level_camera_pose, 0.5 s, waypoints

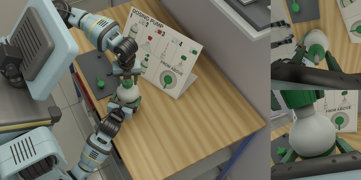R -29 1118 757, 35 21 91, 94 0 -35, 99. L -33 1010 753, 0 100 0, 100 0 9, 60. Camera 1210, 0 82 58, 100 0 0
R493780439535521591594500465099 L492752438500600500600500509060

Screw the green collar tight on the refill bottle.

R493780439535522591593500464096 L492752438500600500600500509023
